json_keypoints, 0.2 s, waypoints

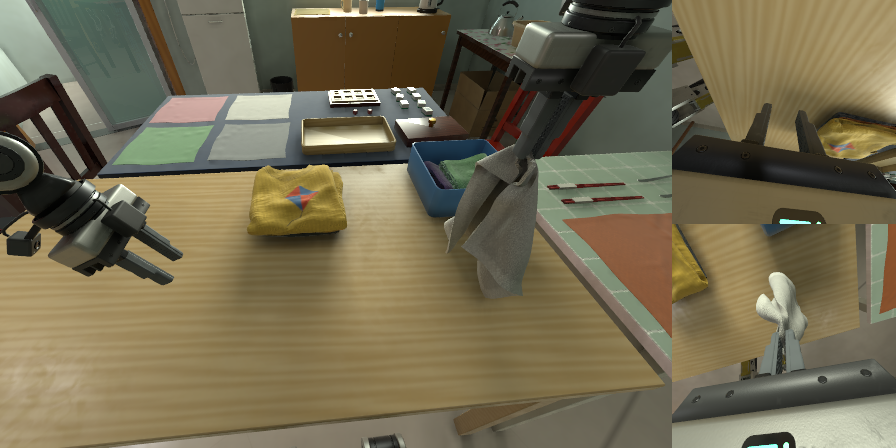R 394 -277 1063, 1 0 -100, -13 -99 0, 7. L 391 227 891, -1 -42 -91, 100 -2 -1, 35. Base. Head -6 46. Camera 120 -8 1234, 69 -7 -72, -10 -99 0
{"right": {"points": [392.0, -276.9, 1182.9, 395.4, -263.8, 1062.9, 391.9, -290.5, 1062.9]}, "left": {"points": [392.3, 277.3, 999.5, 418.1, 226.2, 890.6, 363.4, 227.2, 890.9]}, "base": [0.0, 0.0, 0.000], "head": [-0.101, 0.798]}

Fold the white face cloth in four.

{"right": {"points": [389.7, -260.6, 1202.5, 393.9, -248.1, 1082.6, 390.9, -273.3, 1082.5]}, "left": {"points": [392.4, 277.5, 999.5, 418.2, 226.4, 890.6, 363.5, 227.4, 890.8]}, "base": [-0.1, 0.0, 0.000]}
